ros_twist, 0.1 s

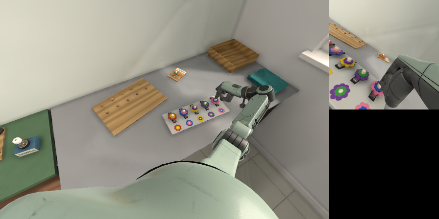R 767 -25 56, 8 34 -94, 48 81 34, 0, tips 27 52 97, 23 56 148, 8 53 90, -13 49 80. Base. Head 24 54. Camera 95 30 741, 54 24 -81, 41 -91 0

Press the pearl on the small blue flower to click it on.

twist: {linear: {x: 0.000, y: 0.000, z: -0.035}, angular: {x: 0.00, y: 0.00, z: 0.00}}
gripper: {position: 0.000}
thumb: {thumb_x: 0.000, thumb_y: 0.000, thumb_z: 0.000}
index: {index_x: -0.008, index_y: 0.014, index_z: 0.008}
middle: {middle_x: 0.000, middle_y: 0.000, middle_z: 0.000}
ring: {ring_x: 0.000, ring_y: 0.000, ring_z: 0.000}
cmd_vel: {linear: {x: 0.000, y: 0.000}, angular: {z: 0.00}}
head: {pan: 0.00, tilt: 0.00}
